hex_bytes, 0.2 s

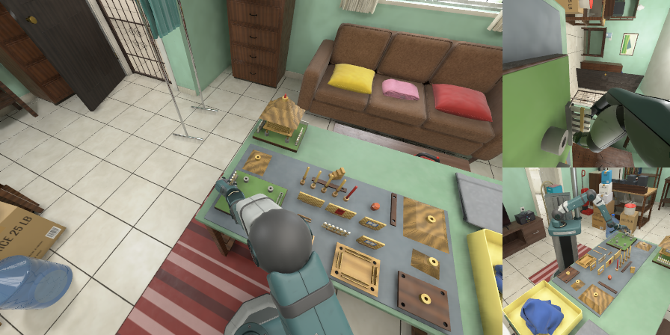R -92 743 454, 24 61 75, -92 -11 38, 11, tips 15 28 124, 16 64 125, 6 45 67. Base. Head 72 54. Camera 803, 0 81 58, 100 0 0

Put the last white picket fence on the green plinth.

7E58057EB800800800E5F8008008008008008008017E482A800800800800800
